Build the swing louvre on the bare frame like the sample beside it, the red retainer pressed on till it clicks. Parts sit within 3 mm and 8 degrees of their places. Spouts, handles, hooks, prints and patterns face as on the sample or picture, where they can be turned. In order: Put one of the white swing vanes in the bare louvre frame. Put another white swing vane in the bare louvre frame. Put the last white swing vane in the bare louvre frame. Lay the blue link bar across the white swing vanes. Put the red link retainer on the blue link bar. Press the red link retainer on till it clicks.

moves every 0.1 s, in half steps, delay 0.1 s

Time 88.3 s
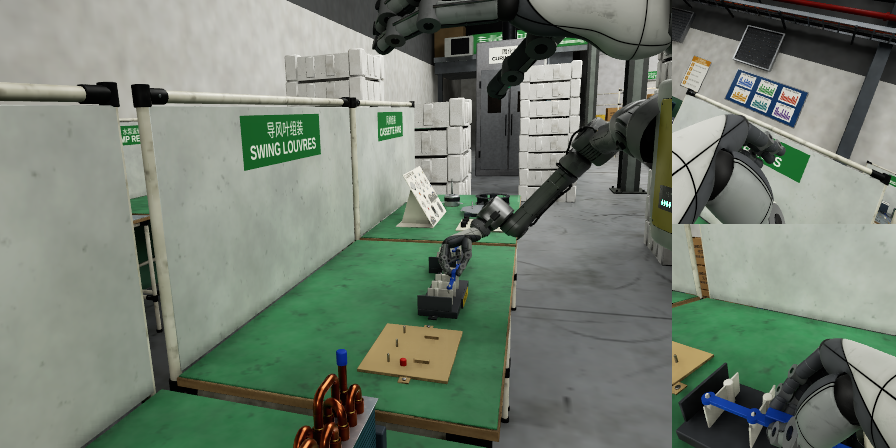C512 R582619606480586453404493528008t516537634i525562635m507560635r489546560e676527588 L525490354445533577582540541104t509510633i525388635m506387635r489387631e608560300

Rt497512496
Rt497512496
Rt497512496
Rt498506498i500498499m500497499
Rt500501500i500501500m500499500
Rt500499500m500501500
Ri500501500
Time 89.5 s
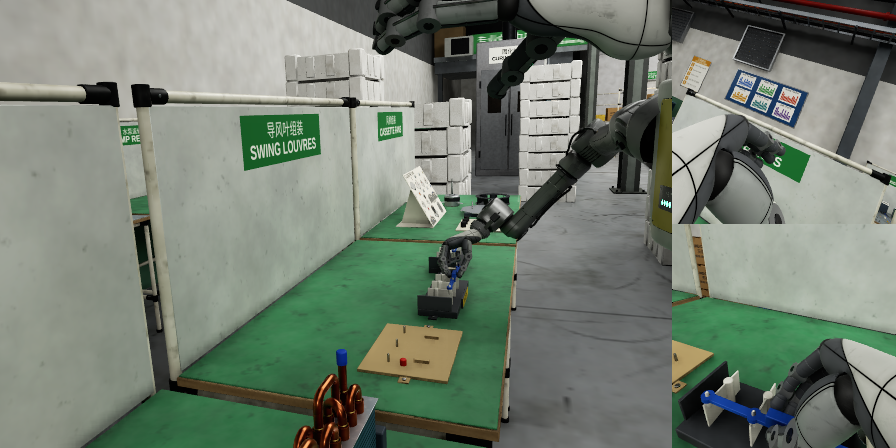C512 R582620605480586453404493528015t516534634i525566635m507564635r489546560e676528588 L525490354445533577582540541104t509510633i525388635m506387635r489387631e608560300

Rt500499500i500502501m500504500r500499506
Rt500501500r500499507
Rr500499506
Rt500501500i500501500r500499505
Rt500499500r500499504
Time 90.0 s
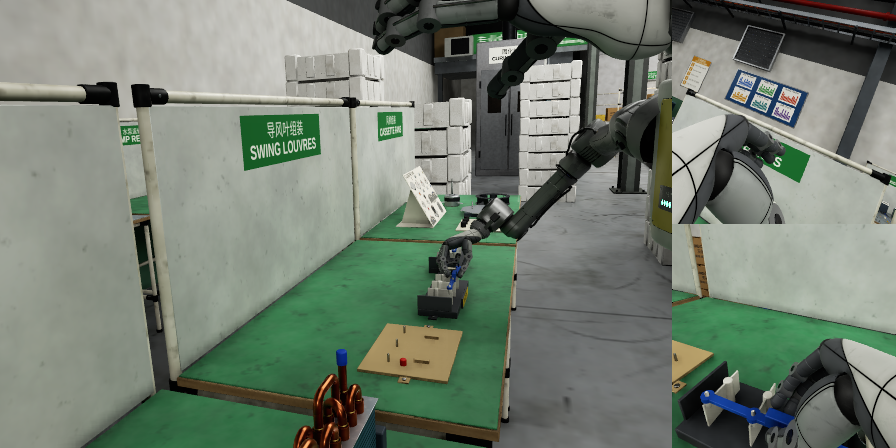C512 R582620606480586453404493528019t516533634i525568636m507568635r489544568e676528588 L525490354445533577582540541104t509510633i525388635m506387635r489387631e608560300

Rt500499500
R500486494500498500500
R494462485502496499500
R483452462506488500500t499497500i500504500m500504500
R465460426510476498500
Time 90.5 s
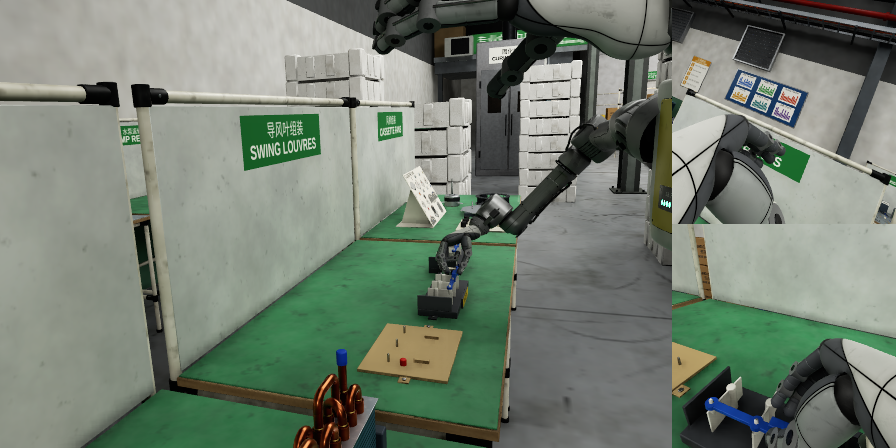C512 R581615604481587454404493526020t516532634i525569635m507568635r489544571e676525589 L525490354445533577582540541104t509510633i525388635m506387635r489387631e608560300

R450476397514468497500
R439488382518464495500
R438494378518462495500
R440496377518460497500
R443494380517462500500
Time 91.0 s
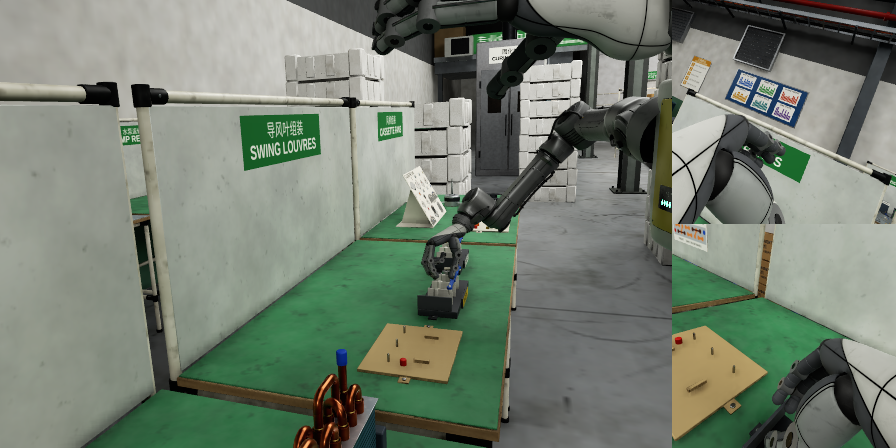C512 R568612577497593463400495495027t515529634i525572635m507572635r489544571e665516591 L525490354445533577582540541104t509510633i525388635m506387635r489387631e608560300

R445494386516464502500e422500504
R447494390516466502500e419506501
R448496394516466502500
R448496394516466502500
R445496386515464505500
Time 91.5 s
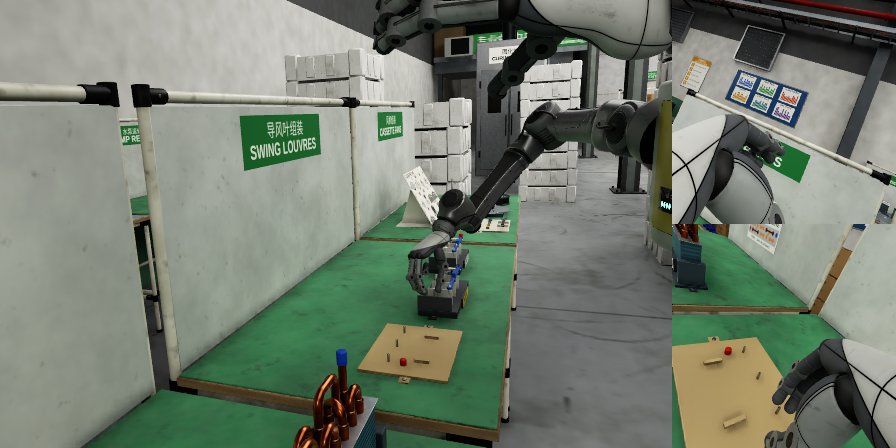C512 R554612549505597478407496464027t515529634i525572635m507572635r489544571e644515592 L525490354445533577582540541104t509510633i525388635m506387635r489387631e607560300

R442498379515462505500
R444496376516462507500
R442496377516462509500
R447502385516464509500e382510455
R451510397514466508500e391520450
